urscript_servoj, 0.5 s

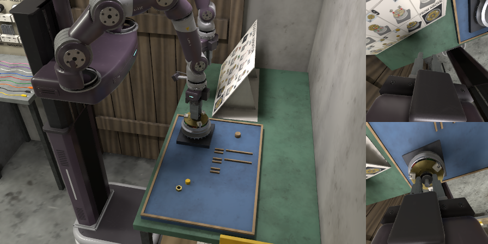R joints -29 47 19 97 0 17 39, 398 -1 984, -1 0 -100, -17 -98 0, 28. L joints 10 26 29 108 0 18 -45, 388 248 1053, -1 0 -100, -57 -82 1, 22. Torso joints 896. Base. Camera 601 -1057 1849, -18 74 -65, 98 22 -2
servoj([-0.5087, 0.8225, 0.3378, 1.6961, -0.0023, 0.2890, 0.6851]) # right
rq_move(179) # right
servoj([0.1765, 0.4535, 0.4981, 1.8884, -0.0044, 0.3081, -0.7794]) # left
rq_move(196) # left
set_torso([0.896])
set_base([0.000, 0.000, 0.0000])

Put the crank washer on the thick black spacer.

servoj([-0.5084, 0.8266, 0.3412, 1.6951, -0.0037, 0.2797, 0.6861]) # right
rq_move(138) # right
set_base([0.000, 0.000, 0.0002])
